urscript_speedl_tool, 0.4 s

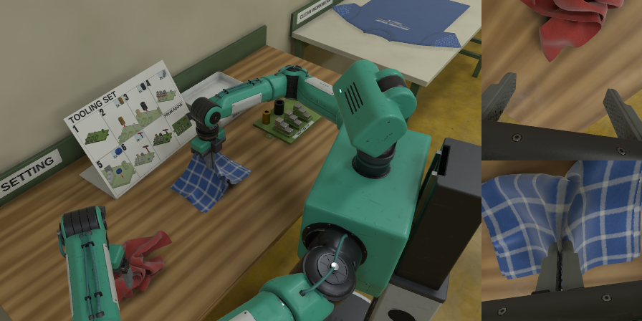R -106 941 968, 0 100 0, 64 0 77, 3. L -322 878 510, -1 100 1, 99 1 -12, 100. Base. Camera 1023, 0 69 72, 100 1 0

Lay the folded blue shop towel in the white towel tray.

speedl(in_tool([0.016, 0.030, -0.167, 0.00, -0.01, 0.00]), a=5) # right
rq_move(255) # right
speedl(in_tool([0.000, 0.000, 0.000, 0.00, 0.00, 0.00]), a=5) # left
rq_move(24) # left
set_base([0.000, 0.000, 0.000])
